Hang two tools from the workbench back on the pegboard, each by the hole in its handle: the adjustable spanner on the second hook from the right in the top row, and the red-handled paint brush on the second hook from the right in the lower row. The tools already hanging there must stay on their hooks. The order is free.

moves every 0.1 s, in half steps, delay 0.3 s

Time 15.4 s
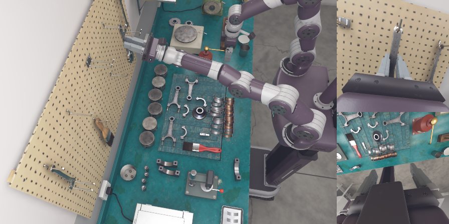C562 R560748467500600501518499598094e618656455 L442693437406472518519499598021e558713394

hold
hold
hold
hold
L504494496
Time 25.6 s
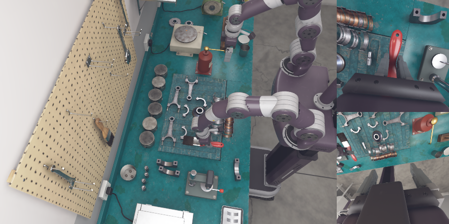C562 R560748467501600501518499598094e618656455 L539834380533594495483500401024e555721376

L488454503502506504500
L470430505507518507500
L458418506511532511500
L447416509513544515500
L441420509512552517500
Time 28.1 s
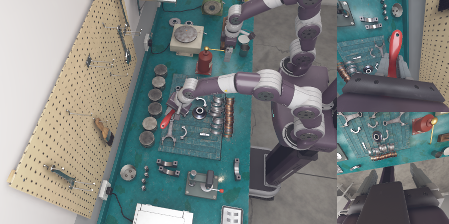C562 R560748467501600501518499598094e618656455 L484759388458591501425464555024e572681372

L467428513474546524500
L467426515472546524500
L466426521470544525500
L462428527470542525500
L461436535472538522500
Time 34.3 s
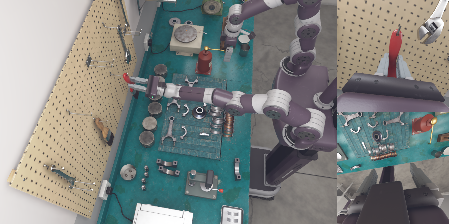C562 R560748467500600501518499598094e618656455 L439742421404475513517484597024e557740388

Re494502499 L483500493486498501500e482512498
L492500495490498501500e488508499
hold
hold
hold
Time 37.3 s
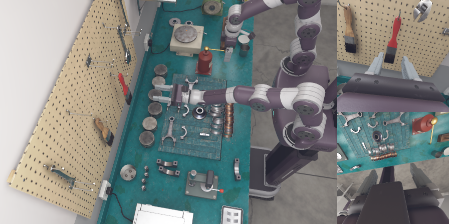C562 R560748467501600501518499598094e618656455 L468754414401497515515498599050e578717381

hold
hold
hold
hold
hold
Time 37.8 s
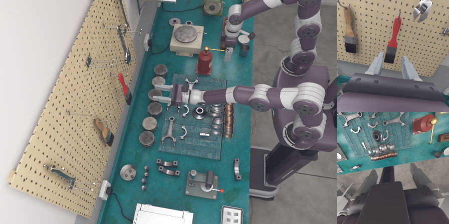C562 R560748467500600501518499598094e618656455 L468754414401497515515498599050e578717381

done
